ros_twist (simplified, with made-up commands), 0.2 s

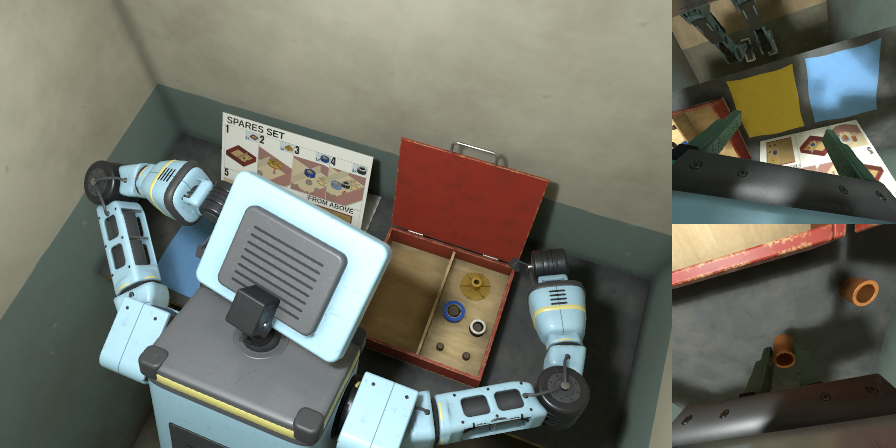R 518 -504 62, 1 -19 -98, 100 -1 1, 28. L 298 169 313, 0 -1 -100, 48 88 -1, 110. Base. Camera -157 -347 1591, 40 24 -88, 38 -92 -8

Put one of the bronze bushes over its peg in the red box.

right_twist: {linear: {x: -0.073, y: 0.084, z: 0.179}, angular: {x: 0.00, y: -0.01, z: -0.24}}
right_gripper: {position: 0.000}
left_twist: {linear: {x: 0.000, y: 0.000, z: 0.000}, angular: {x: 0.00, y: 0.00, z: 0.00}}
left_gripper: {position: 0.110}
cmd_vel: {linear: {x: 0.000, y: 0.000}, angular: {z: 0.00}}
